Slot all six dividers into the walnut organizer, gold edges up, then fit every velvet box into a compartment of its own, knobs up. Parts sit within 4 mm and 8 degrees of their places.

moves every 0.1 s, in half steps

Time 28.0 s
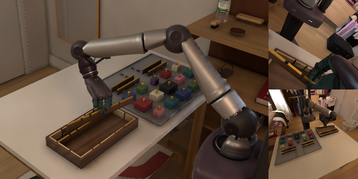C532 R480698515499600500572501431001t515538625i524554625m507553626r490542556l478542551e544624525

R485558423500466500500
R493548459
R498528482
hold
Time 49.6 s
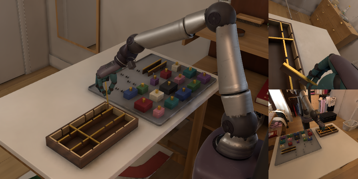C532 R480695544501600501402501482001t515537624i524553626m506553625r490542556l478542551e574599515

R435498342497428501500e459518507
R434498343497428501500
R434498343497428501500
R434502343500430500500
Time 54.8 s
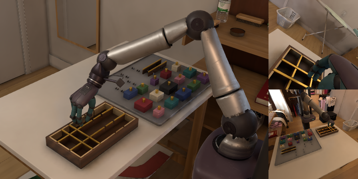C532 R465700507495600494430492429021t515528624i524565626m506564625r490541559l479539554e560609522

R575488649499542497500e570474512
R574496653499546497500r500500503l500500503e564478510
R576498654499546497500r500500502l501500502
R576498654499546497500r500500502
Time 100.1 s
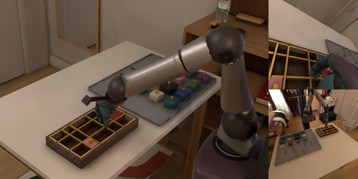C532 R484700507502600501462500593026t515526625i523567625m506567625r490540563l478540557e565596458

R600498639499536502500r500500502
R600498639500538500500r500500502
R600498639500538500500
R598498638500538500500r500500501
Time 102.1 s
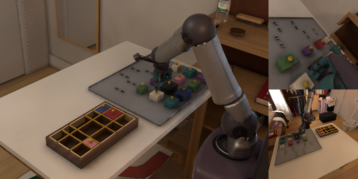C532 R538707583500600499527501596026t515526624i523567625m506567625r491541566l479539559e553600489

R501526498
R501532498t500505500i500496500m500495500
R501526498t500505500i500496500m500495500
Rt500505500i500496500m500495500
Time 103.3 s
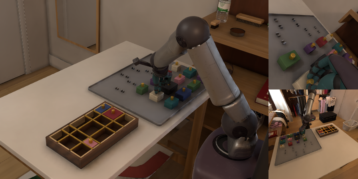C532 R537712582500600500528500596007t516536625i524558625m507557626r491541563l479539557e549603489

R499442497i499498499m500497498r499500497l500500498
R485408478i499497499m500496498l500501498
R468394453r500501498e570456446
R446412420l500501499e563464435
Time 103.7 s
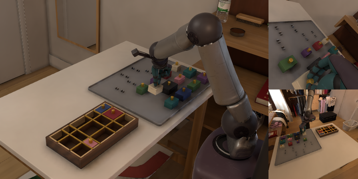C532 R534698578500600500528500596007t516536624i524558625m507557626r490541560l478540555e556598484

R429440395m499496498r500501499l500501499e547476434
R417472380e528490433
R411488372t499506498r500500499e515498439
R410496369
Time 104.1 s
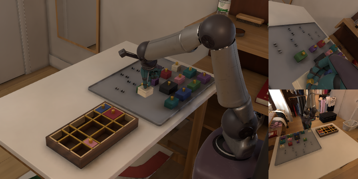C532 R521693560500600501528500596006t516536624i524558625m506557625r490542560l478541554e562595473

R411498367
R409498366
R411500367
R410500369
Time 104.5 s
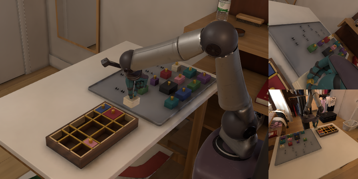C532 R506693539500600501528499596007t515536624i523558625m506557625r490541559l478541554e562596465

R410500369
R410498369
R411498367498500499500
R411498367
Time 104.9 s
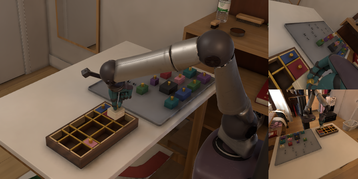C532 R491693518500600501528499596007t515536624i523558625m506557625r490541559l478541554e558600457

R411500367
R410500369
R410500369
R412508370
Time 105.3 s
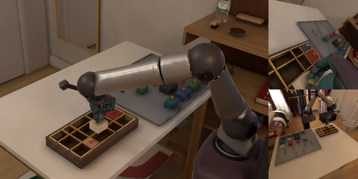C532 R477693497500600501528499596007t515536624i523558625m506557625r490541559l478541554e552606450

R416518375
R433534400
R454544431
R476536464
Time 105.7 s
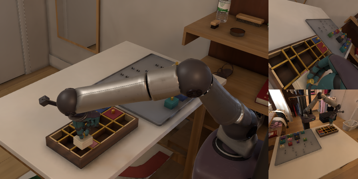C532 R466698481500600501528499596007t515536624i523558625m506557625r490541559l478541554e544615444

R491520484
R498506495
hold
hold
hold
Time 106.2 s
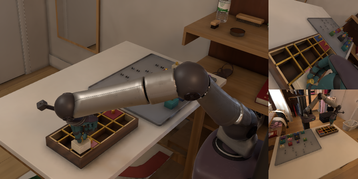C532 R465700480500600500528500596007t515536624i523558625m506557625r490541559l478541554e542617443

R504502499503494499500
R503506499503490497500
R503514499503490497500
R502522501
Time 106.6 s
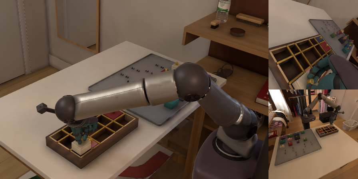C532 R465702480502600502524498597007t515536624i523558625m506557625r490541559l478541554e542617442

R502518501
hold
hold
R504500501
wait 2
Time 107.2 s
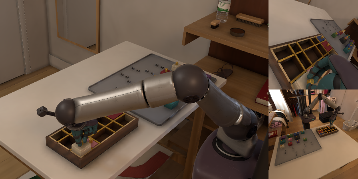C532 R465704480502600502523498597007t515536624i523558625m506557625r490541559l478541554e542618442

R502510501
R502522501499500502500t500506499i499496499l501500499
R502532501
R504534501
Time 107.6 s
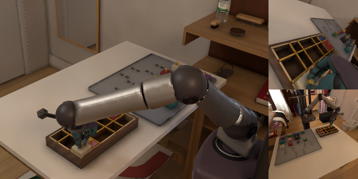C532 R465707480501600502523498597007t515536625i523558625m506557625r490541559l479541553e541619441

R504524501
Rt500505498i500498499m500497499l500500501
hold
Rt500505499r500500501
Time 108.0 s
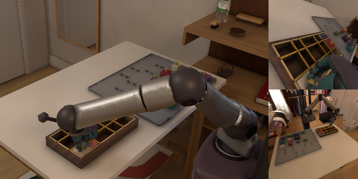C532 R465710480501600502523498597007t515536625i524558625m506557625r490541560l479541554e540620441

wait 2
Rt500503499i500499499m500498499
R502494501t500500499i500499500m500499500r500500499
R506468508t500498500i500502500m500502500
R513440524t500496500i500504500m500504500
R533434564t500491500i500510500m500511500r500500502l500499501
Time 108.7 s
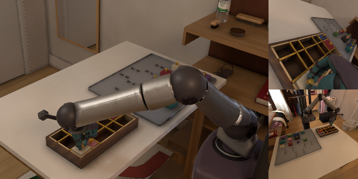C532 R465706481501600502523498597011t515533625i524560625m506559625r490541559l479541554e542618442

R553448603i500507501m500509500r500500503l500499503
R569472636t500495500r499500503l500499504
R576486647500502500500i500501500m500501500
R578494652r500500502
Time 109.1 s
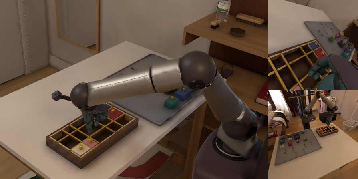C532 R474700499501600501523499597026t515526625i524567626m506568626r490541563l478539558e547610449

R578498652r500500502l500500501
R578498652500502500500
R578498652r500500501l501500501
R578498652499502502500r500499501
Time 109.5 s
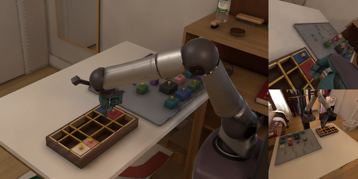C532 R486700523501600501524499597026t515526625i524567625m506568626r490541565l478539559e549605457

R578498652
R578498652501502503500r500499501
R578498652
R576498652500502500500
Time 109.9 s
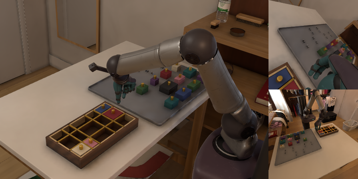C532 R498700547500600501525499597026t515526625i524567625m506568626r490540566l479539559e549603467

R577498654500502500500
R577498654
R578500652500502500500
R576506652
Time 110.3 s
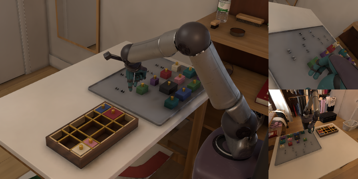C532 R510700572501600500526500597026t515526625i524567625m506568626r490540566l479539559e547603480

R574514647501502503500
R562532619501502503500
R548542587
R528538548
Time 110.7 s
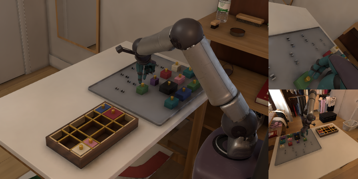C532 R520704592500600500527500596026t515526625i524567625m506568626r490540566l479539559e545607495

hold
hold
hold
R502500501
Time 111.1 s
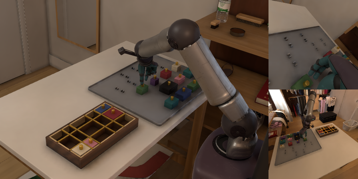C532 R521707595500600500527500596026t515526625i524567625m506568626r490540566l479539559e544608497

hold
R500506500t500506500i500495500m500495500
R500520500
R500528500t500506500i500495500m500494500
R500530500501502498500t500505500i500495500m500494500
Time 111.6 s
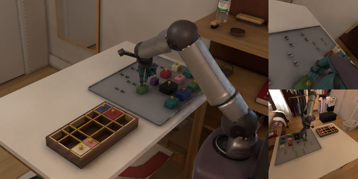C532 R521709595500600500527500596016t515532625i524562625m506562626r490540566l479539559e542609498

R502520501t500505500i500495500m500494500
Rt500505500i500495500m500494500
R502504501500500500500t500500499i500495500m500497500
Rt500500499i500495500m500500499
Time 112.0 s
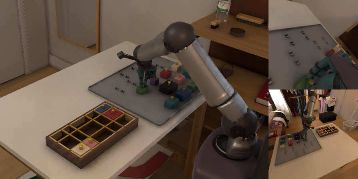C532 R521711595500600501528499596008t515534625i524557626m506557626r490540566l479539559e541611498

Rt500504499i500499500m500498499
Rt501509498i499499499m500496498r500500499l500500499
Rt501509498r500500497l500500497
Ri499498499
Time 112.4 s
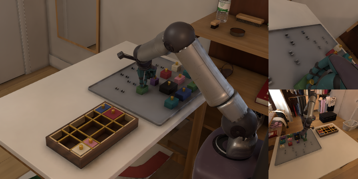C532 R521712595500600500528500596006t515535624i524557626m506557625r490540564l479539557e541611498

R502486501r500500497
R502458501r500500497l500500498
R493424489t500507498l500501498
R477398469
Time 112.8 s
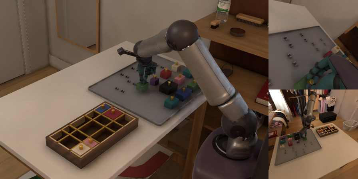C532 R520705595500600500527500596006t515535624i524557626m506557625r490540561l478540555e543609497

R452400439i499497499r500501499l500501498
R430424410
R414456389e509484433
R406480380m500496499r500501499
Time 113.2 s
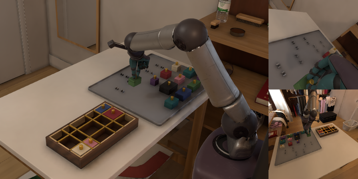C532 R509693581500600501528499596006t515535624i523557626m506557625r490541560l478541553e547604487

R404492375
R402498375
R402500375
R402500375
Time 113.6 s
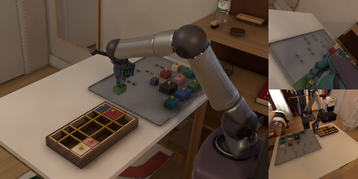C532 R493693561500600501528499596006t515535624i523557626m506557626r490541559l478541553e545604477

R402498375
R402500375
R402498375
R402500375
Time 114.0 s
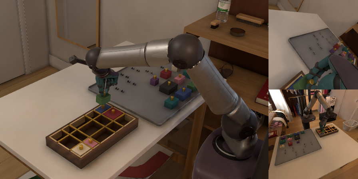C532 R477693541500600501528499596006t515535624i523557626m506557626r490541559l478541553e541608468

R402498375
R403500373
R403500373
R402500375
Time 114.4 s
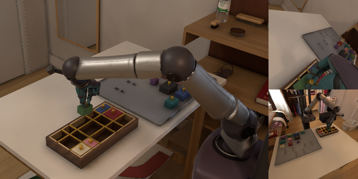C532 R461693521501600501528499596006t515535624i523557626m506557626r490541559l478541553e536615462

R404504375
R405512378
R419524393
R437540419
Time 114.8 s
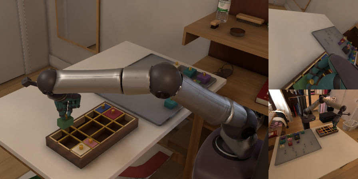C532 R446695502501600501528499596006t515535624i523557626m506557626r490541559l478541553e528626458

R463540449
R483528475
R495512490
hold
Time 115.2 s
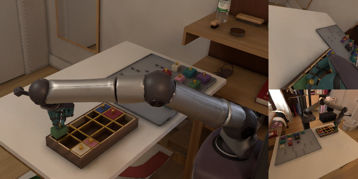C532 R443700497501600501528499596006t515535624i523557626m506557626r490541559l478541553e524632457

R502500501
hold
R504498501498498499500t499506498i500497499
R504500501499492497500
R502504501498488493500
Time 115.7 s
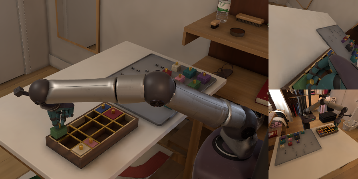C532 R442700497501600500526500596006t515535624i524556626m506557626r490541559l478541553e524632457

R501514503
R501522503
R503520503
R504510501500498500500
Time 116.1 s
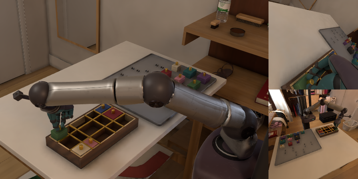C532 R442703498504600500522499597006t515535624i524556625m506557626r490541559l478541553e523633457

hold
hold
hold
R502510501502502501500
